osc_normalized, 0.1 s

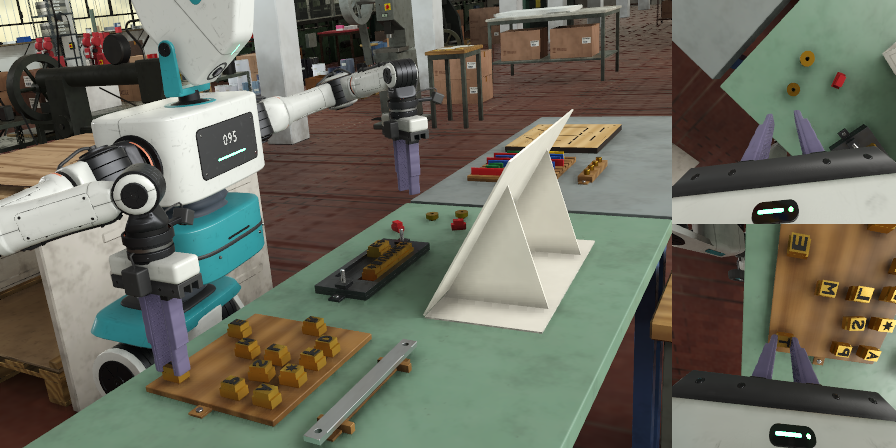R 278 -432 28, 0 0 -100, 99 -14 0, 24. L 381 354 73, 0 1 -100, 76 -66 -1, 38. Camera 908 -1158 496, -41 86 -30, 91 40 -10

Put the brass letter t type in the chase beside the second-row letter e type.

[0.004, 0.018, 0.080, 0.000, 0.000, 0.000, 0.76, 0.000, 0.000, 0.000, 0.000, 0.000, 0.000, 0.41]
